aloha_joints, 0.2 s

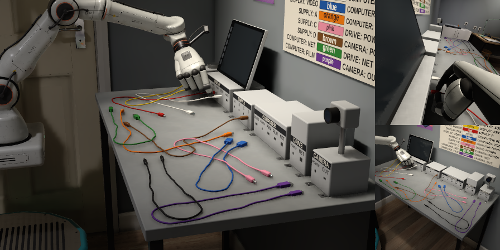R joints -6 35 73 -70 82 107, 794 -95 833, 41 -9 -91, -19 -98 1, 0, tips 22 52 154, 26 80 157, 9 64 89, -14 62 79, -31 60 72. Torso joints 290. Base. Camera 263 -1905 1327, 23 92 -31, 97 -24 -1
[-0.097, 0.610, 1.265, -1.219, 1.429, 1.872, 0.00, 0.022, 0.052, 0.154, 0.026, 0.080, 0.157, 0.009, 0.064, 0.089, -0.014, 0.062, 0.079, -0.031, 0.060, 0.072, 0.290, 0.000, 0.000, 0.000]

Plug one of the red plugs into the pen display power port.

[-0.097, 0.616, 1.256, -1.219, 1.433, 1.867, 0.00, 0.024, 0.070, 0.145, 0.030, 0.061, 0.145, 0.009, 0.064, 0.088, -0.014, 0.062, 0.079, -0.032, 0.060, 0.071, 0.290, 0.000, 0.000, 0.001]
